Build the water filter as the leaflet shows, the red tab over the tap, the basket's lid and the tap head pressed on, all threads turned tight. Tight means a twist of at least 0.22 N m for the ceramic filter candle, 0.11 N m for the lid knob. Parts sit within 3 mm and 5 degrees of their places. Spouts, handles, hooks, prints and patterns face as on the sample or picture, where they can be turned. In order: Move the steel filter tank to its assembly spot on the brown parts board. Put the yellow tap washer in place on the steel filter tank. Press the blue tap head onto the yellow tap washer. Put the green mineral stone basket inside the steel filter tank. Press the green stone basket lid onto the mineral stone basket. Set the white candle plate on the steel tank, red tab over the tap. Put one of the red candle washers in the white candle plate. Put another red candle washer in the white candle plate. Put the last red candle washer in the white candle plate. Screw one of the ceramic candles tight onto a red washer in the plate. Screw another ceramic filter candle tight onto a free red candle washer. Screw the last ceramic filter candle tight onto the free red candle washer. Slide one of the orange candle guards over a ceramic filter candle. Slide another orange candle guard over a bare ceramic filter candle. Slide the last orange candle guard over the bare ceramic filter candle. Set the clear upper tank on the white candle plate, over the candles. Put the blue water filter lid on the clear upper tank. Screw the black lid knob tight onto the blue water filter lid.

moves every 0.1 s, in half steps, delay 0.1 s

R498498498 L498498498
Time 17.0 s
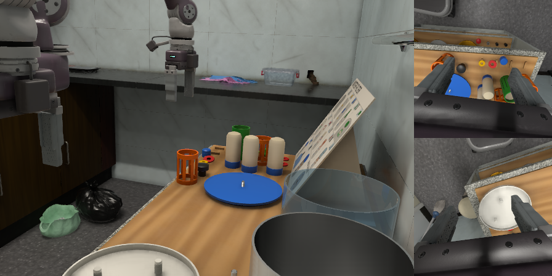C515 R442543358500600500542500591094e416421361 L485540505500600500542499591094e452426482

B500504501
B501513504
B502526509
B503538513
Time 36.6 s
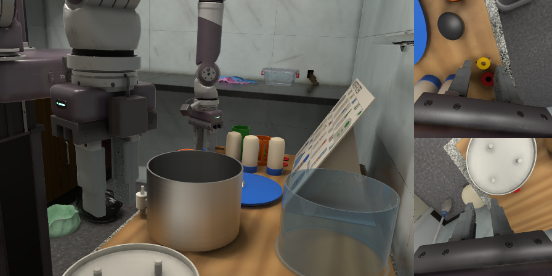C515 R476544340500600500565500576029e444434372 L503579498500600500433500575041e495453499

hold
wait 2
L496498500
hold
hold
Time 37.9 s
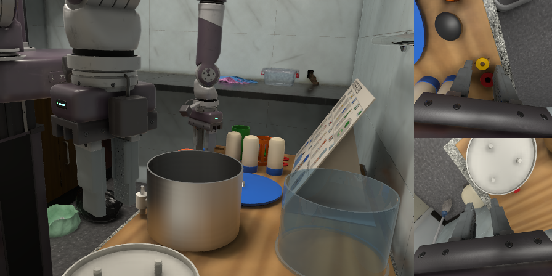C515 R476544340500600500565500576029e444434372 L503581499500600500434500575038e495454499

L498524500
L498516500
L500508502
L498502502
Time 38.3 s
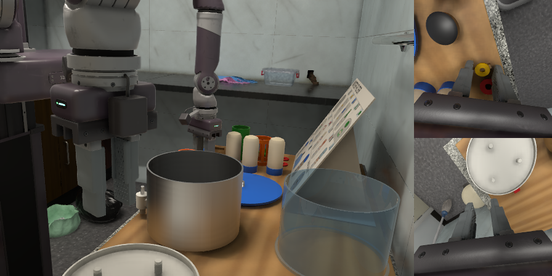C515 R476544340501600500565500576029e444434372 L503586499501600500434500575035e494460499

hold
L498498500500500500481
hold
hold
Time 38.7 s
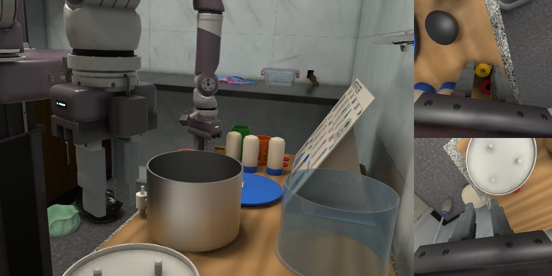C515 R476544340500600500565500576029e444434372 L503586499501600500434500575024e495460499

hold
hold
L500500502498500500490
hold
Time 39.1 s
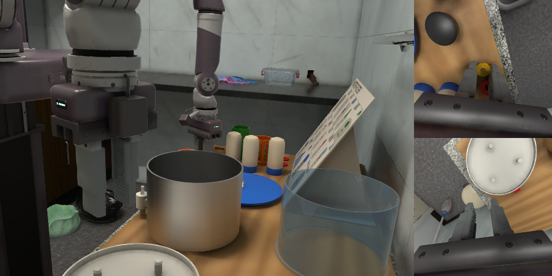C515 R476544340500600500565500576029e444434372 L503586499501600500434500575024e495460499

hold
hold
L498488500
L498472500500502498500
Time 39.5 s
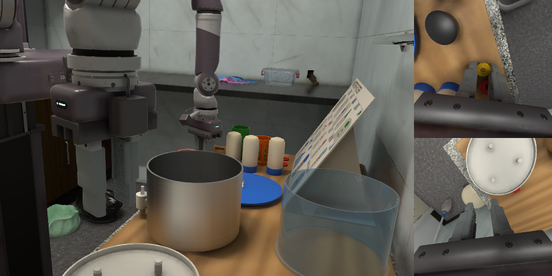C515 R476544340500600500565500576029e444434372 L503586499500600500434500575023e493460500

L498446498500510498500
Re500502500 L493424492500520500500e511424489
Re500504500 L486416471500530502500e502416472
L475422448500534502500
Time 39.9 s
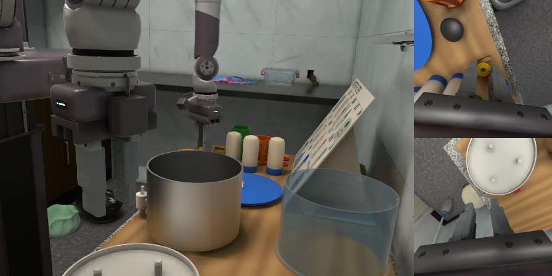C515 R476544340500600500565500576029e444434372 L503573497502600500442501581023e492449499

L467440426500532502500
L462456410500530502500
L460466404500530502500
L462468402500530500500
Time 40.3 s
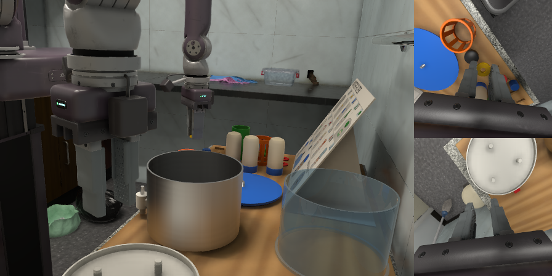C515 R476544340500600500565500576029e444434372 L495562480501600500463501593023e487436486

L464468402500530500500
L462468402500530500500
L460468402500530500500
L458470403500530502500
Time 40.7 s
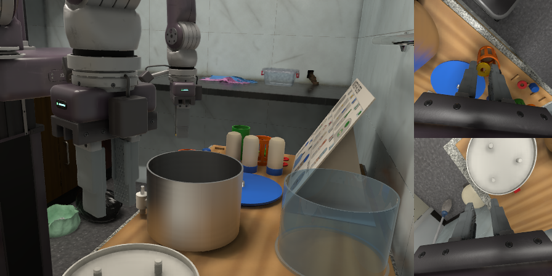C515 R476544340500600500565500576029e444434372 L488556462501600500481500598023e475431471

L458470403498528502500
L458470403498528502500
L458470405498530502500
L458474405498532502500
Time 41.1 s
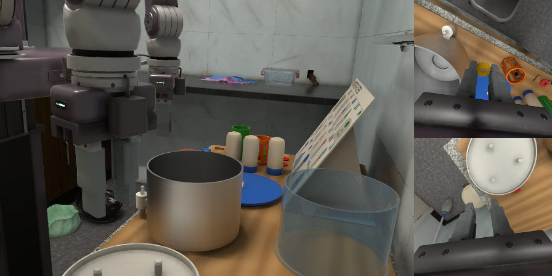C515 R476544340500600500565500576029e444434372 L480550441501600500502499600023e463428462

L460496408498534502500
L463524418498536502500
L476554445498526500500
L488572477498512500500
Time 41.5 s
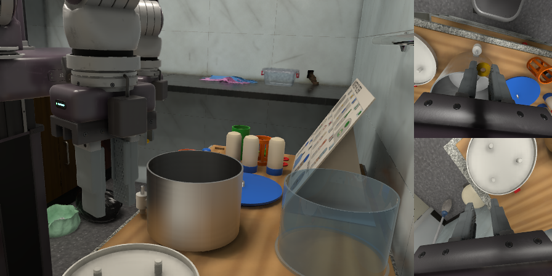C515 R476544340501600500565500576029e444434372 L471551420500600500529500596023e456432452

L498562496
L498540502
L498518502
hold
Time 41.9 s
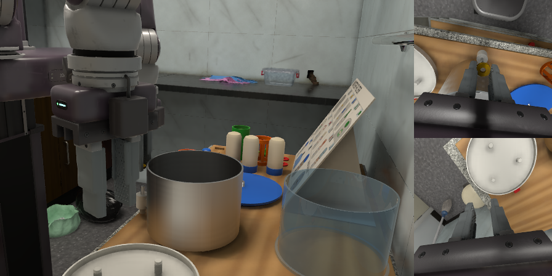C515 R476544340500600500565500576029e444434372 L470562418500600500532500595023e458441446

hold
hold
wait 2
L500498504
hold
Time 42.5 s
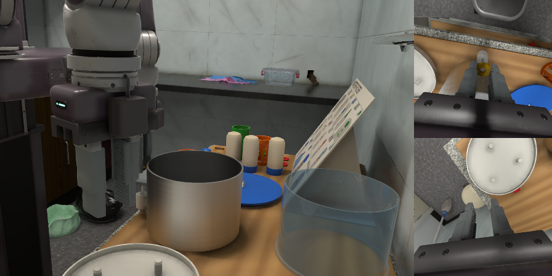C515 R476544340500600500565500576029e444434372 L470562418500600500532500595023e458442445

hold
hold
L500508502
L504520500
L506526500502500500500
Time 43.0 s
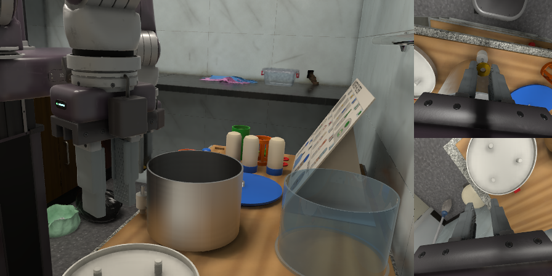C515 R476544340500600500565500576029e444434372 L471563418500600500532500595023e458443445

L504526500
L502520500
L500516502
L498512502
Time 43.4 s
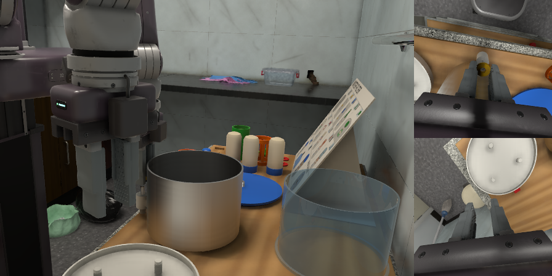C515 R476544340500600500565500576029e444434372 L472569418500600501532499595023e460448443

L498512502
L498514502
L500516502
L498518502
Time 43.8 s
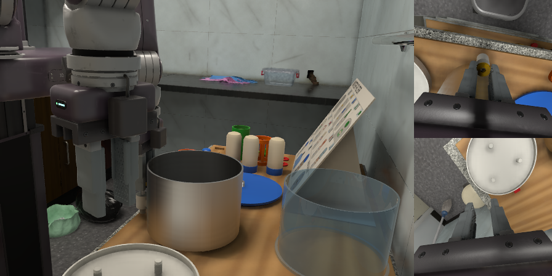C515 R476544340501600500565500576029e444434372 L472572418500600501532499595023e460450442

L498516502
L498510502
hold
hold
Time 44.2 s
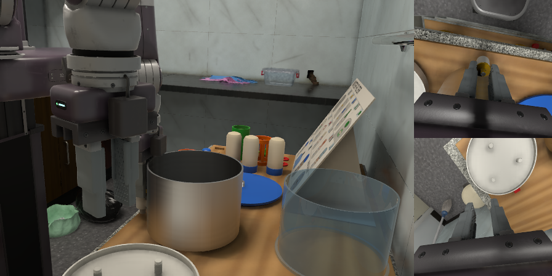C515 R476544340500600500565500576029e444434372 L472575418500600501532499595023e461453440

hold
L498498504500500500513
hold
hold
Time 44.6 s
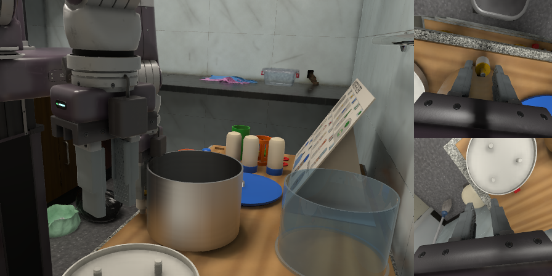C515 R476544340500600500565500576029e444434372 L472575418500600501532499595036e461453440

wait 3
L500486502
L500468502
L498442502500506500500
L498420500500514500500
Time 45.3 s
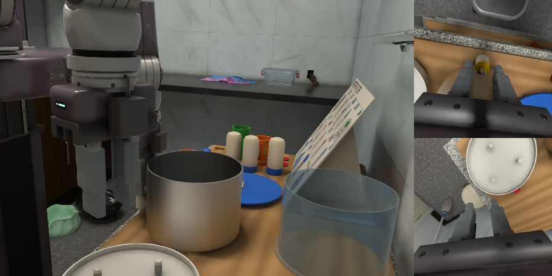C515 R476544340500600500565500576029e444434372 L472574418500600501532499595036e460451442

L498402502500522500500
L500394506500526500500
L508402528500532500500
L518422555500538502500
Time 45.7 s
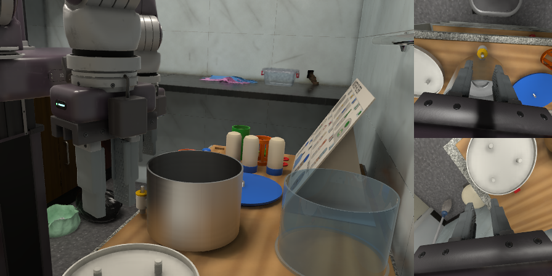C515 R476544340500600500565500576029e444434372 L472553418501600500545500589036e457435449

L525464583502536502500
L530502598502532500500
L533522604500528500500
L533526606500528500500
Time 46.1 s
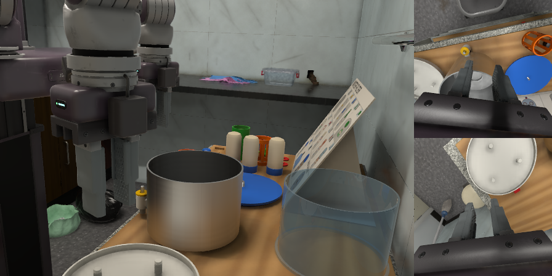C515 R476544340500600500565500576029e444434372 L477544433500600500566500575036e459426461

L533528608502528500500
L533528608502528498503
L531528606502528498500
L531528606502528500500
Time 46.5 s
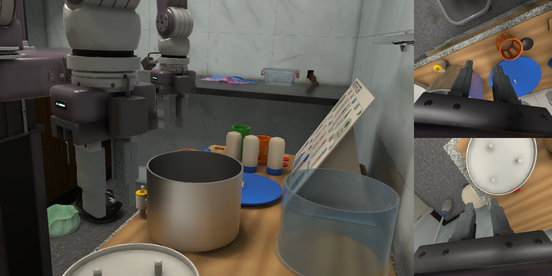C515 R476544340501600500565500576029e444434372 L485550455500600500580500560038e468427470

L533528606502528500500
L535526606500528498500
L533526606500528500500
L535526604500528500500
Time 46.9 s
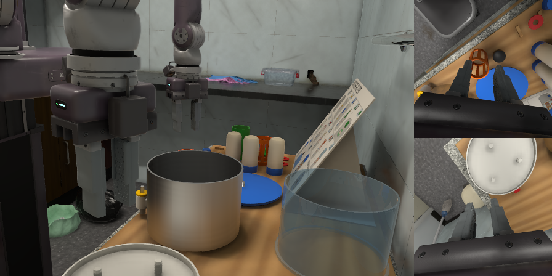C515 R476544340501600500565500576029e444434372 L491556475500600500590500544039e481431482

L539524604500528500500
L539522604502526498500
L537524606502526498500
L537526602502526498500
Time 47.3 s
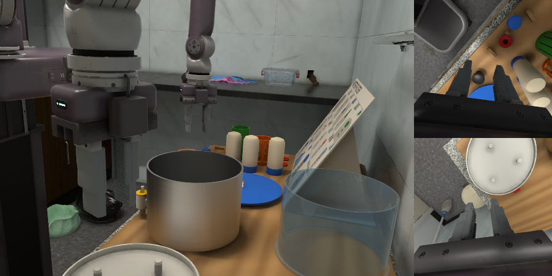C515 R476544340500600500565500576029e444434372 L498563500500600499597500523039e490437501

L534538588502528500500
L526546568502528500500
L517542539502520498500
L507532514502512498500
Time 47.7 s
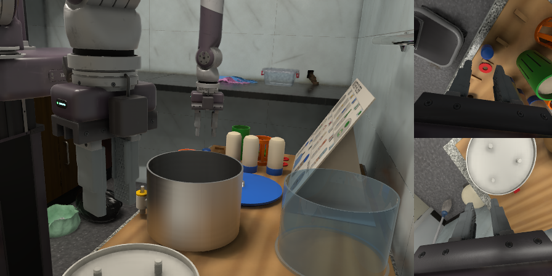C515 R476544340500600500565500576029e444434372 L505572518500600499600500503039e496445517

L502516502
hold
hold
hold
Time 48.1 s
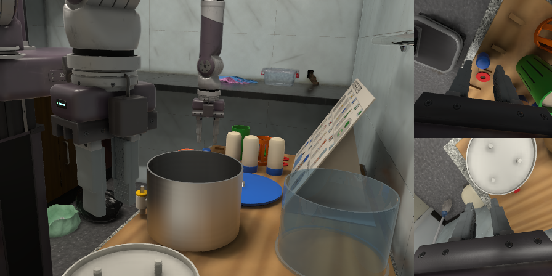C515 R476544340501600500565500576029e444434372 L505576519501600500600499498039e496450518

L498508502
L498520500
L498532498
L498538498
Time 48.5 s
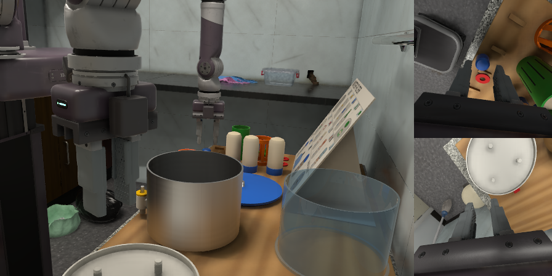C515 R476544340500600500565500576029e444434372 L506578520501600500600499498039e496452518

L498534500
L498524502
L498512502
hold
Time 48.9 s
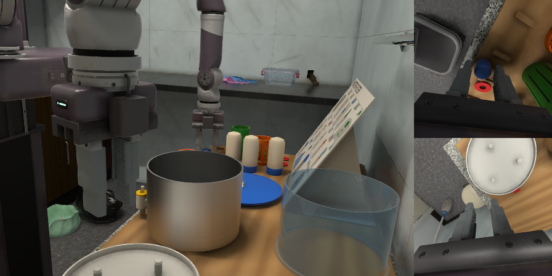C515 R476544340500600500565500576029e444434372 L506585519500600500600500498039e496459518

hold
L500498500500500500477
hold
hold
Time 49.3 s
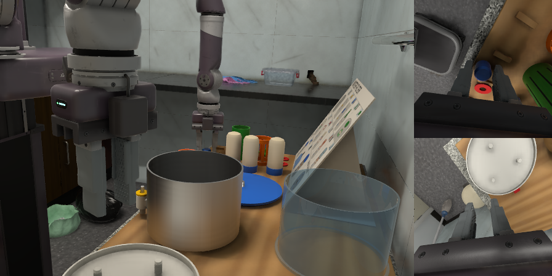C515 R476544340500600500565500576029e444434372 L506586519501600500600499498027e496460518

hold
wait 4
L496500500
hold
hold
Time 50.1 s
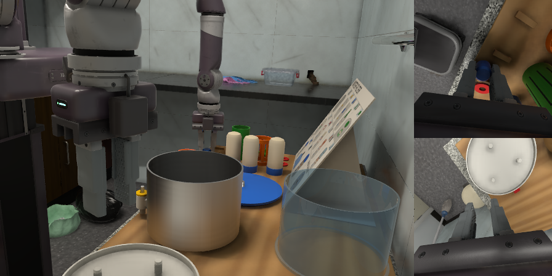C515 R476544340500600500565500576029e444434372 L506586519501600500600499498027e496460517

L498500498
hold
L498498500
L498486500
L498470498500498500500
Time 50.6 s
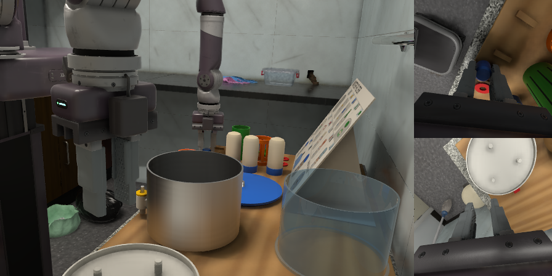C515 R476544340500600500565500576029e444434372 L506586519500600500600500498027e496460517

L495446488500488500500
L486430471500476500500
L476434441500470500500
L469446418500470500500
